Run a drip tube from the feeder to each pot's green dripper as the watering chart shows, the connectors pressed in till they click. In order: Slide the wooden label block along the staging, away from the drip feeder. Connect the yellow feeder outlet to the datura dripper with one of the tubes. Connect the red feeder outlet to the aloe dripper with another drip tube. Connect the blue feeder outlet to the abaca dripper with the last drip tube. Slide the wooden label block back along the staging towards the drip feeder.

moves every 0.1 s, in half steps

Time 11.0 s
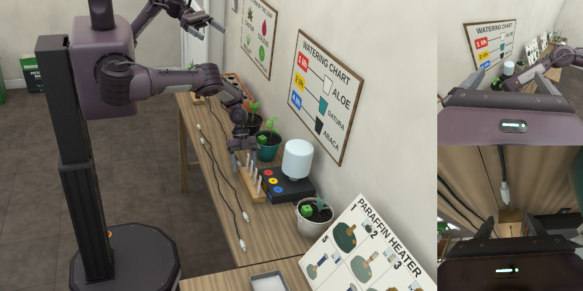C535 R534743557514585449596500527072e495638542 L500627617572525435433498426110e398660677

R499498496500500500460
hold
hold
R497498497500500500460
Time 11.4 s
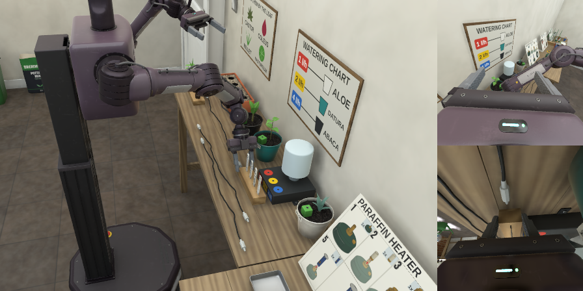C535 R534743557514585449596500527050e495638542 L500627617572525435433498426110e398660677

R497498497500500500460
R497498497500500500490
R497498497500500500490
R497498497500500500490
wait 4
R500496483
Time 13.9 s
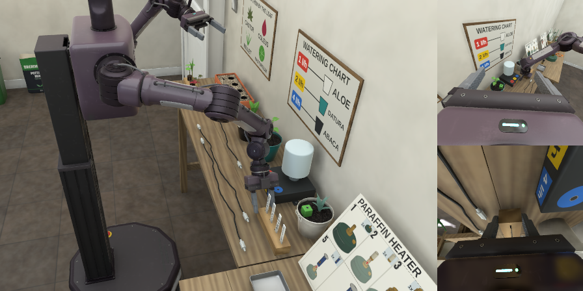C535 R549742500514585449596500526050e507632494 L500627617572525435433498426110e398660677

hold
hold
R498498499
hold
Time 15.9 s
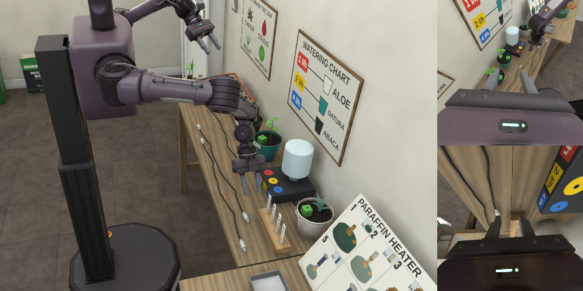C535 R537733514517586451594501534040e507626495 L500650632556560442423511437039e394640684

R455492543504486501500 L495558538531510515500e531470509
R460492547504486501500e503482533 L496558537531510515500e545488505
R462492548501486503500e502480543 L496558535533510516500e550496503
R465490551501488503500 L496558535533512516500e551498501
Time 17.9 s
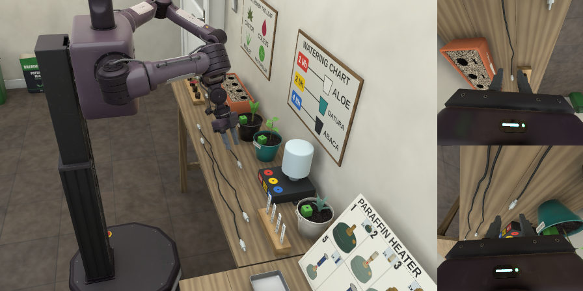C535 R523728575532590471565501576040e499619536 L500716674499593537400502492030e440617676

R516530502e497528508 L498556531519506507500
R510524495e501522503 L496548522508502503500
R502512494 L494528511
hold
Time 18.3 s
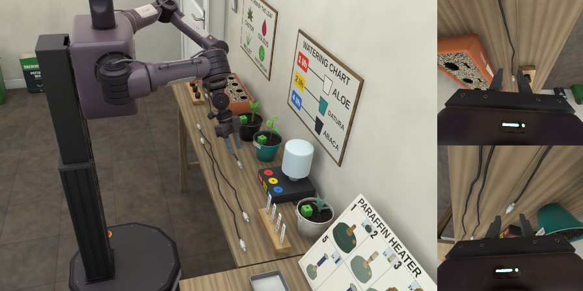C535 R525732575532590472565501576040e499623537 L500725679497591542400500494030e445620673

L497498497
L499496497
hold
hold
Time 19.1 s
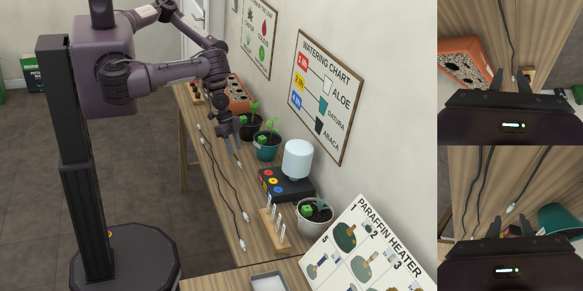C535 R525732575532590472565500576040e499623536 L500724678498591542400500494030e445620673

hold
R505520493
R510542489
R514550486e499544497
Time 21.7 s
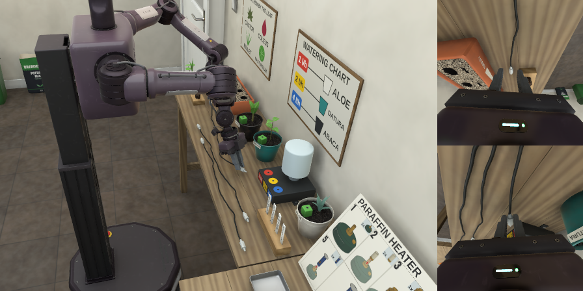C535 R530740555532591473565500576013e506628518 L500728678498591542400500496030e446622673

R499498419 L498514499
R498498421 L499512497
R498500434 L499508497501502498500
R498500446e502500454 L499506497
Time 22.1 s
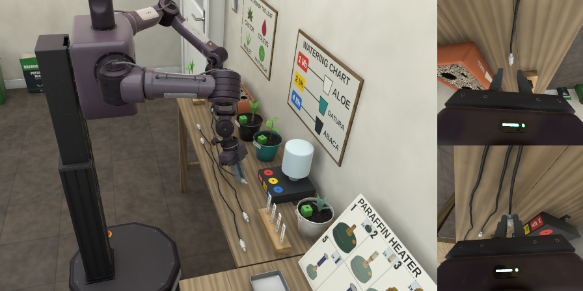C535 R530740538532591473565500576013e507625504 L500731678499590543400500498030e447624672

R498498470e500506470
hold
hold
hold
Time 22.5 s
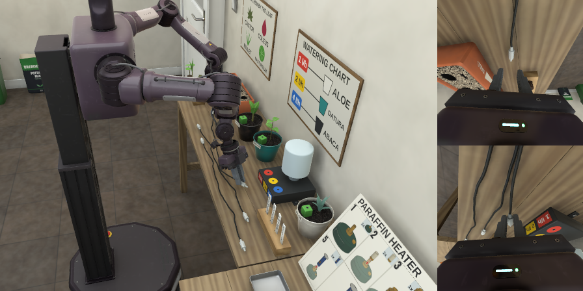C535 R530740535532591473565500576013e507626500 L500732678499590543400500498030e446624672

hold
hold
L497514480500506500500
L496532464500514500500
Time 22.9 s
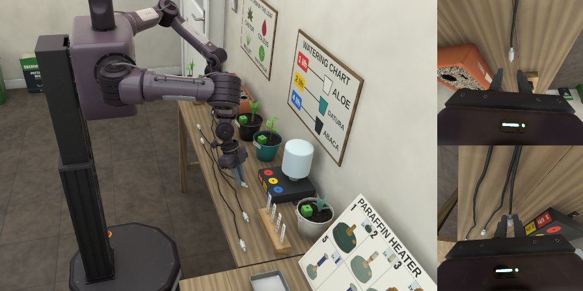C535 R529740535532591473565500576013e507626500 L500733676500590543400500500030e447625672

L496546475501518503500
L499550496502516501500
L500544506
L500532511
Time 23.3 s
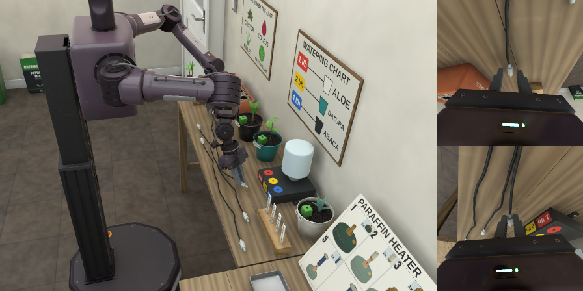C535 R530740535532591473565500576013e507626500 L500744674504590543400500510030e449630670

L500516506498502499500
L497504501
L498498499500500500500
L499496497500500500470
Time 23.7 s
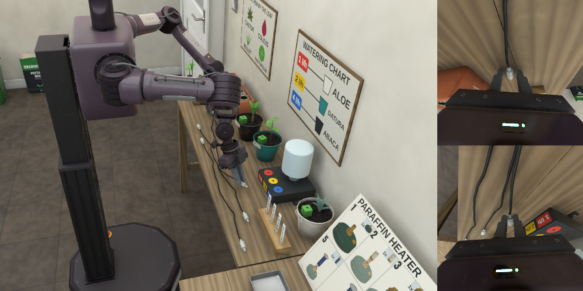C535 R529740535532591473565500576013e507626500 L500746676504590543401500510030e449631670

hold
L498498499
hold
hold
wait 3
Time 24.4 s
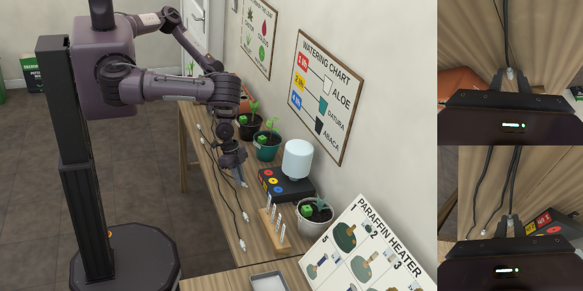C535 R530740535532591473565500576013e507626500 L500746676504591542401500510030e449631670

hold
hold
hold
hold
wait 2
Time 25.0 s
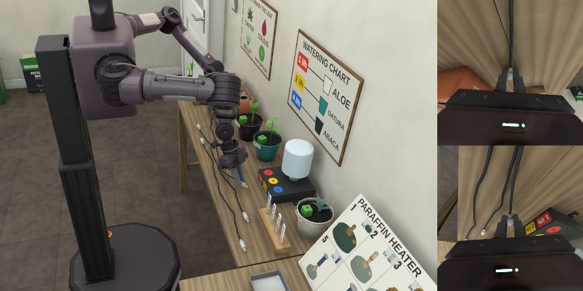C535 R530740535532591473565500576013e507626500 L500746676504591542401500510013e449631670

R501466498 L501470492
R504436499503502499500 L502442482501498498500
R507440498512512496500 L505438462494492494500
R507460498523520495500 L507450445488486487500
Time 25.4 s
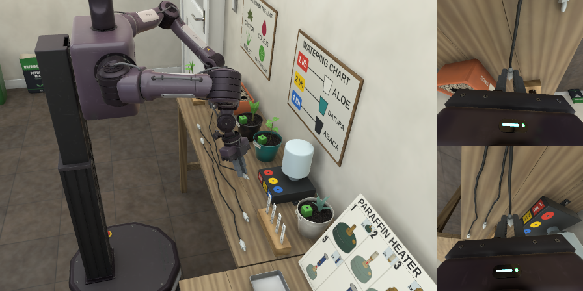C535 R531729535532592477569494572013e507620495 L501736670506592539400504506013e447627672

R509474499527522495500 L512462443483482483500
R510480501527524495500 L511470445481480483500
R510484501527524495500 L511478445481480483500
R508484501528524493500 L511480445480480480500
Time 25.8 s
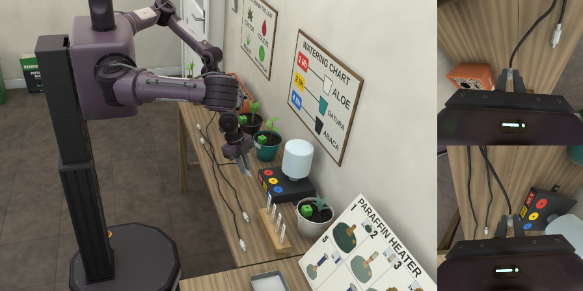C535 R533725535533594490580477555013e504618482 L504730658514595528402517490013e443625674

R508486501528524493500 L509480444480478480500
R508486501527524495500 L509478444480480480500
R510488501527522495500 L509480444481480481500
R512488502528522493500 L509480444481480481500
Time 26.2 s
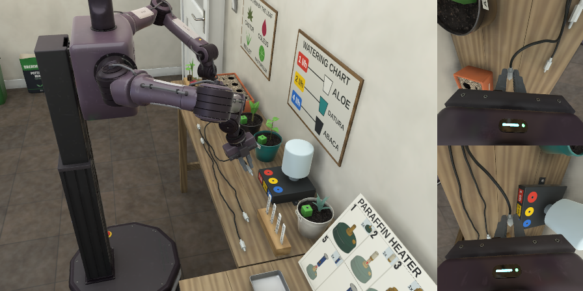C535 R536722536537593504587464534013e500619471 L506726645525596516409529471013e439625677

R510488501528524493500 L511480445479480482500
R510488501527524495500 L511478445479480482500e492502504
R512490502527522495500 L511478445481480481500e497500501
R512490502528524493500 L512478447481480481500
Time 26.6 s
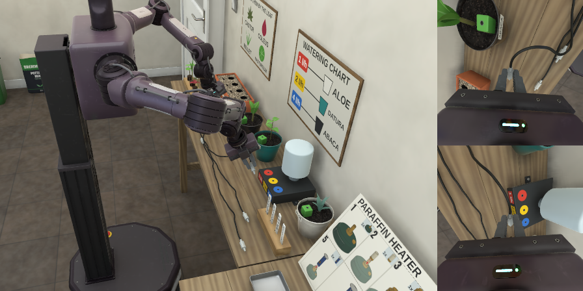C535 R539720536543589515589456509013e495621462 L509721633536593507419535453013e437626678

R512490502528524493500 L514478448480480480500
R514490503527522495500 L514476448480480480500
R512490502527522495500 L516474448480480480500
R512490502528524493500 L516474448481480481500
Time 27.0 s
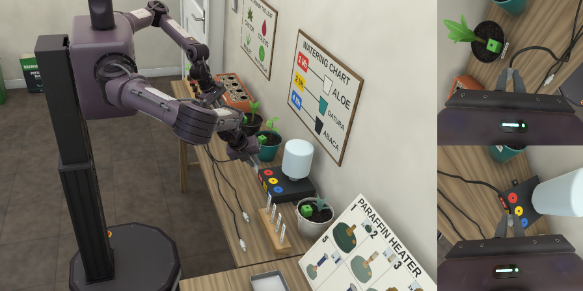C535 R542718537550583525586452483013e490624454 L513716622549587500434537435013e436628679

R513492500528524493500 L518474449481480481500
R512492502527524495500 L519474452480480480500
R512490502527524495500 L519472452480480480500
R514488503528522493500 L519470454481480481500
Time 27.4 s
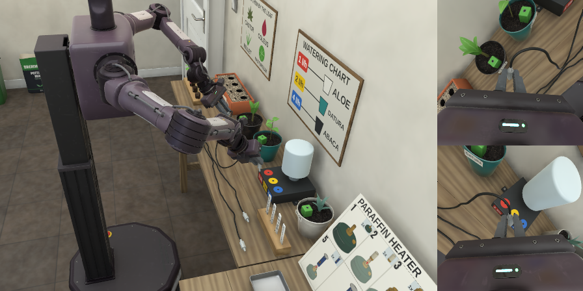C535 R545716537559574531579455458013e486627450 L518710611562579496450535421013e437630678

R513490500526522492500 L519472454481480481500e522510487
R513492498526524492500 L521472452480480480500e524508487
R513492498528524493500 L523472453480480480500e524516481
R513492498527524495500 L523474453481480481500
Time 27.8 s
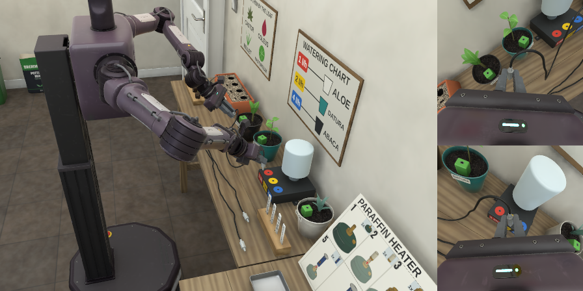C535 R549715537568564534567463436013e483630447 L523704600573568495468528409013e442633675

R514492496527522495500 L529478455481480481500
R512492496528522493500e501510503 L534482457481480481500
R511496493528524493500 L539488461480480480500
R511498493526524492500 L542496464480480480500
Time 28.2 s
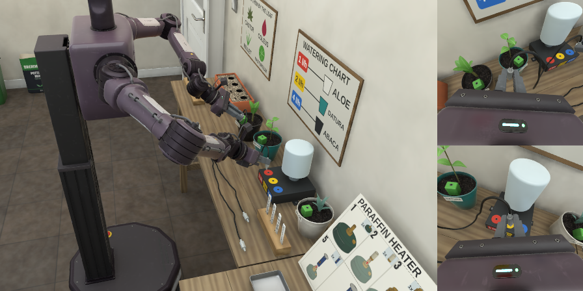C535 R552714535577554534553476418013e482633447 L531701591582556498487517402013e449638669

R510504495525524494500 L548504472482480479500
R512510496527524495500 L550510478482480479500
R518518498528522493500 L557518484483482481500
R520528498524522493500 L562524488484486484500
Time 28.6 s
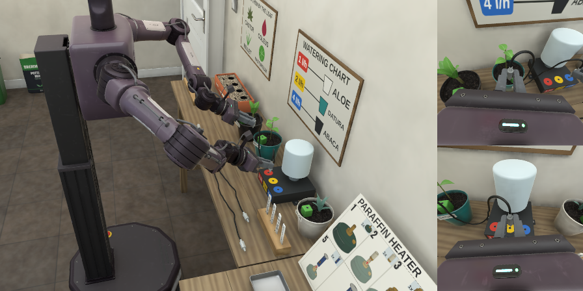C535 R556717534585544529536492407013e485639451 L544705586589544505503505400013e459640659

R523538502514514496500 L556524490491492490500
R524542504505504498500 L544520495
R513526505 L524510498
hold
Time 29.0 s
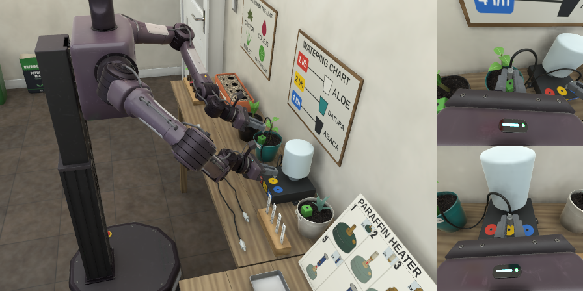C535 R560725535587542528532495406013e488645457 L553709585591542505505502400013e463642652

L496498501500500500500
hold
hold
hold
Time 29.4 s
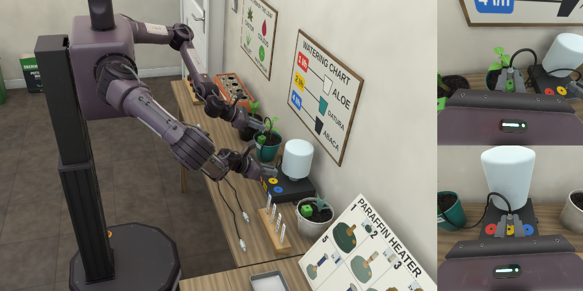C535 R560724535587542528533495406013e488645457 L552709585590542506505502400013e463643652

L499500504
R496498505 L496500505
R496498505 L496498505
hold
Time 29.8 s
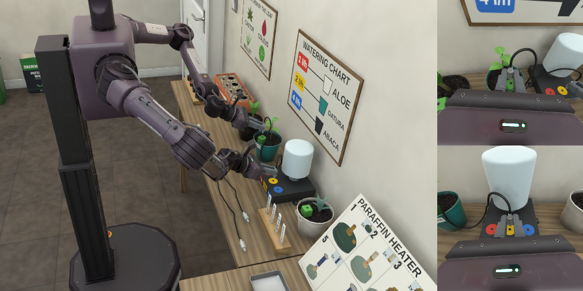C535 R560724535587542528533495406013e488645457 L552709585590542506505502400013e463642652

hold
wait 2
R495504502503500499500 L497504497498500499500
R494508504 L496510492497500497500
R494512504503500499500 L496514494
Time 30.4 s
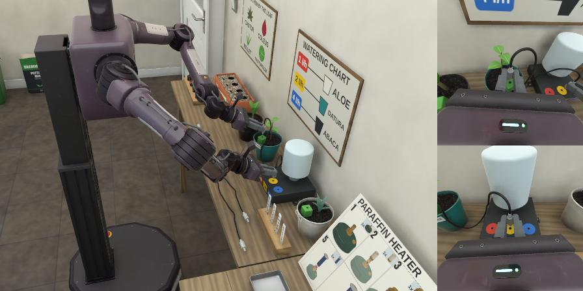C535 R560726535587541528533496406013e489646457 L552710584591542505505501400013e464643651

R497512503 L496512499
R497512501 L497512501
R497510501 L497510501
R496508501 L497510501
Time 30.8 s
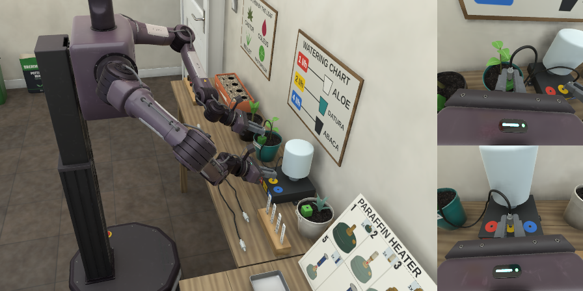C535 R560729536587541528532497405013e489648459 L552713584591541505505500400013e465643649

R496508501 L497508501
L497506501
hold
L497504501
hold
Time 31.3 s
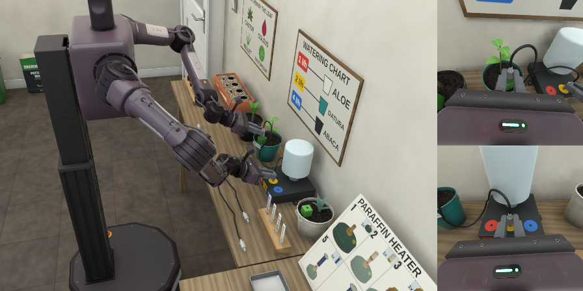C535 R560729536587540529532497405013e489648460 L552714584591541505506500400013e465644649

R497504501e506496506 L497504501
R496510501 L497512501499500502500
R496518501499500504500 L496520501499500504500
R494522500 L493524502
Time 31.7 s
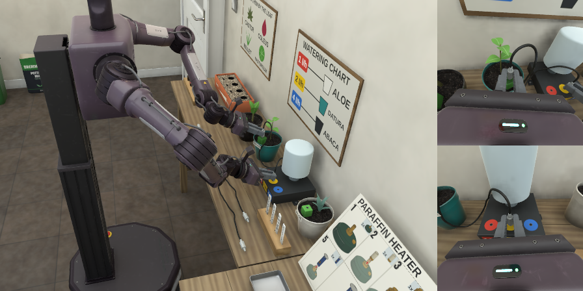C535 R560730536587540528532497405013e490648461 L552715584591541505506500400013e465644648

R494526498496500505500 L493528502501502504500
R494526498 L494526500
hold
hold
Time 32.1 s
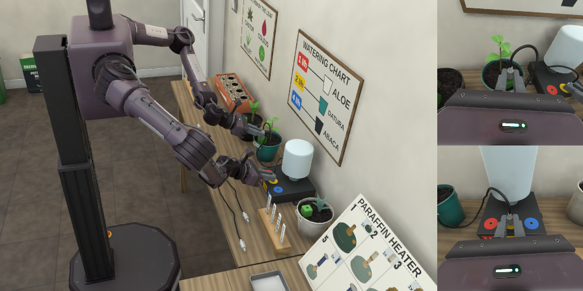C535 R559732536587540528532497405013e490649462 L552716584592540505506499400013e466645647

hold
hold
hold
hold
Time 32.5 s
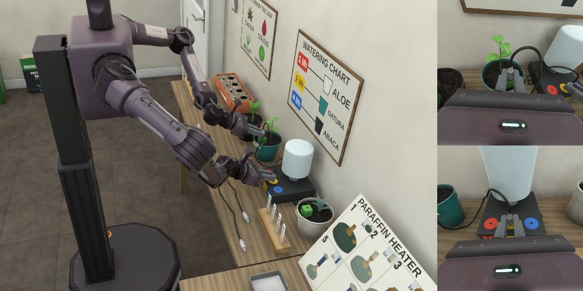C535 R559732536587540528532497405013e490649462 L552716584592540505506499400013e466645647

hold
hold
hold
R496508499497498503500 L496510501
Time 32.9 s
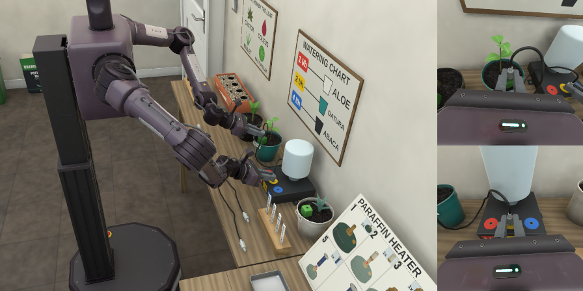C535 R559732536587540528532497405013e490649462 L552716584591540505506500400013e465645647

R498500499497498501514 L497502501501500504514
R498498499 L497500501
hold
hold
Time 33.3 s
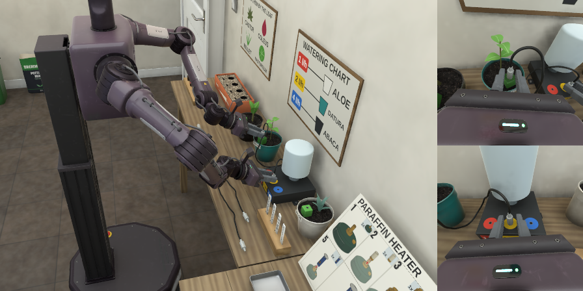C535 R560732536587541529533497406027e490649461 L552716584591542505506500400027e465645648

hold
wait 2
L497498501
hold
hold
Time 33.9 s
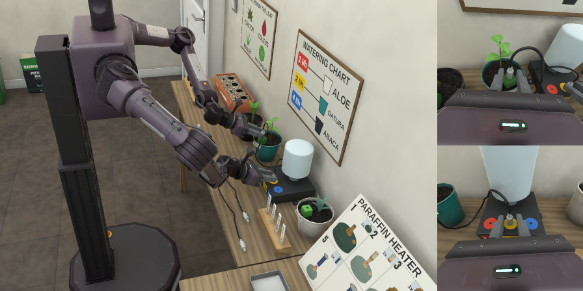C535 R560731535587541529533496406027e490649461 L552716584591542505506500400027e465645648

R470488489e484502479 L468490506
R445478476497498501500e470496460 L441482511502502501503
R446478472487492506500 L432484518508508507500
R463486478477486511500 L440492525514516515500
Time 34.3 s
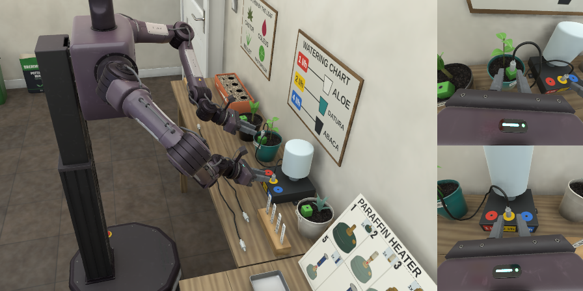C535 R551728531585544529535493407027e485646453 L542713586590544504503503400030e463641654

R478494486474482514500 L453502530516518521500
R484496490474480514500 L461506531518520521500
R484496490472480513500 L465506528517520523500
R483498488471482515500 L465504526517520523500
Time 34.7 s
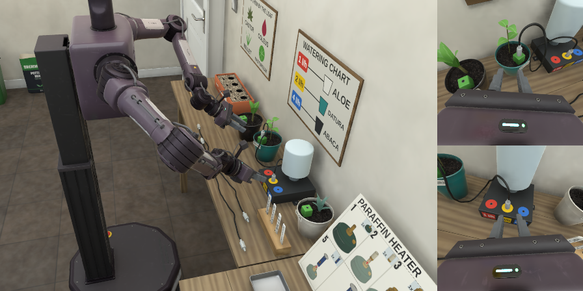C535 R547727528576558530550479416027e481638447 L533714592582558498487515402030e454638664

R483496488473482516500 L463506527519520524500
R484496490474480514500 L463506527520520522500
R484498490472480513500 L467506528518520521500
R484498490471482515500 L467506528517520523500
